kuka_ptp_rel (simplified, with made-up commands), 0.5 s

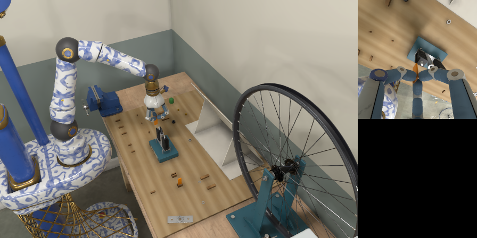R joints -33 17 -47 110 14 59 70, 456 -51 190, 0 0 -100, 0 -100 0, 6, tips 0 -11 132, 9 6 132, -10 6 132. Torso joints 582. Base. Camera 127 -1099 1140, 29 69 -66, 90 -42 -4

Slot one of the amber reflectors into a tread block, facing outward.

PTP_REL {A1 -0.46, A2 1.21, A3 0.20, A4 0.88, A5 -0.03, A6 -3.35, A7 0.91}
GRIP(2.1)
